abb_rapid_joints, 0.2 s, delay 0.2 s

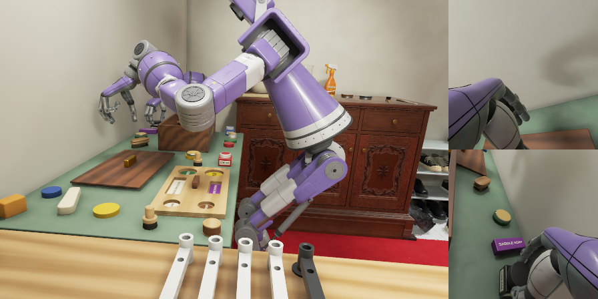R joints 71 50 -36 87 78 -66 -32, 571 -256 807, 2 -1 -100, 65 76 1, 36, tips 14 22 124, 24 72 125, 7 72 125, -10 43 55. L joints 76 44 -36 116 33 -102 61, 543 231 900, -1 -3 -100, -93 -36 2, 53, tips 15 5 124, 21 -62 126, 4 -63 125, -10 -41 66. Torso joints 358. Base. Camera 123 1139 1072, 8 -96 -27, -100 -9 4
T_ROB_R: MoveAbsJ [71.4,50.0,-36.1,87.4,77.8,-65.7,-32.1], vmax, fine, tool0;
T_ROB_R: g_MoveTo 35.6;
T_ROB_R: Set_thumb [14.4,21.6,123.9];
T_ROB_R: Set_index [24.0,72.3,124.9];
T_ROB_R: Set_middle [6.8,72.3,124.7];
T_ROB_R: Set_ring [-10.0,43.1,55.4];
T_ROB_L: MoveAbsJ [76.0,44.3,-36.1,116.4,33.4,-102.2,60.5], vmax, fine, tool0;
T_ROB_L: g_MoveTo 52.7;
T_ROB_L: Set_thumb [15.2,5.4,123.9];
T_ROB_L: Set_index [20.7,-61.8,125.7];
T_ROB_L: Set_middle [4.3,-62.8,124.9];
T_ROB_L: Set_ring [-9.7,-40.6,66.1];
Set_torso [358.2];
Set_base [0.0,0.0,0.0];

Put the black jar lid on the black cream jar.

T_ROB_R: MoveAbsJ [64.3,48.9,-35.5,104.4,38.0,-70.1,32.0], vmax, fine, tool0;
T_ROB_R: g_MoveTo 20.8;
T_ROB_R: Set_thumb [17.3,38.6,120.9];
T_ROB_R: Set_index [22.7,64.9,124.1];
T_ROB_R: Set_middle [6.6,63.6,122.3];
T_ROB_R: Set_ring [-10.0,42.6,55.8];
T_ROB_L: MoveAbsJ [76.1,44.2,-36.2,116.3,33.3,-102.2,60.5], vmax, fine, tool0;
T_ROB_L: g_MoveTo 52.8;
T_ROB_L: Set_thumb [15.0,5.5,123.9];
T_ROB_L: Set_index [20.8,-61.7,125.7];
T_ROB_L: Set_middle [4.3,-63.0,124.9];
T_ROB_L: Set_ring [-9.7,-40.6,66.0];
Set_base [-0.2,0.0,0.0];
